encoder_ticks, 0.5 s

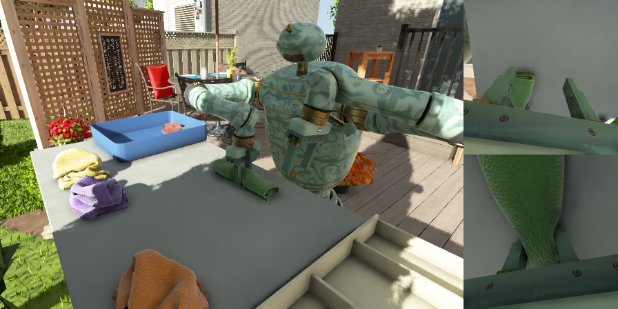R joints 112 7 -94 100 -120 104 145, 461 38 815, 0 0 -100, -100 -9 0, 35. L joints 128 66 -87 128 139 -109 11, 462 244 941, 18 -13 -98, 98 4 17, 70. Torso joints 152. Base. Camera 975 620 1232, -58 -72 -39, -78 62 1
3319,2127,980,3188,679,3230,3703,35,3501,2794,1060,3505,3624,806,2170,70,152,0,0,2048

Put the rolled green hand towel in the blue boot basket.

3322,2126,982,3185,683,3233,3700,23,3501,2794,1060,3505,3624,806,2169,70,152,0,0,2048
